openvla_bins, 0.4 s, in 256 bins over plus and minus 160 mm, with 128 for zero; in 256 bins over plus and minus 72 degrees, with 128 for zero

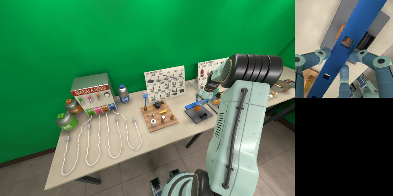R 426 43 789, 3 67 74, 41 66 -62, 30, tips 0 -34 147, 17 9 145, -14 9 145. Base. Head -19 46. Camera 1520, 0 -70 -72

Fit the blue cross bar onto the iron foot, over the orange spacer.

127 137 140 129 129 127 27 128 128 128 128 128 128 128 128 128 128 128 128 128 128
